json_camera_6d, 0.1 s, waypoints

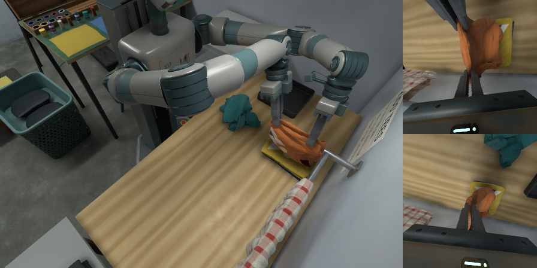R 273 -46 784, 21 81 56, 66 -53 53, 8. L 371 23 734, -8 80 60, 64 -42 64, 8. Base. Camera 1608, 0 -57 -82
{"right": {"position": [0.273, -0.046, 0.784], "rotation": [-0.723, -0.258, 0.641, 0.660, -0.534, 0.529], "gripper": 0.008}, "left": {"position": [0.371, 0.023, 0.734], "rotation": [-0.766, -0.433, 0.474, 0.638, -0.423, 0.644], "gripper": 0.008}, "base": [0.000, 0.000, 0.000]}

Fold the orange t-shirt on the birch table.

{"right": {"position": [0.259, -0.022, 0.790], "rotation": [-0.728, -0.257, 0.636, 0.658, -0.524, 0.541], "gripper": 0.008}, "left": {"position": [0.358, 0.047, 0.739], "rotation": [-0.768, -0.430, 0.474, 0.633, -0.402, 0.661], "gripper": 0.006}, "base": [0.000, -0.001, 0.000]}
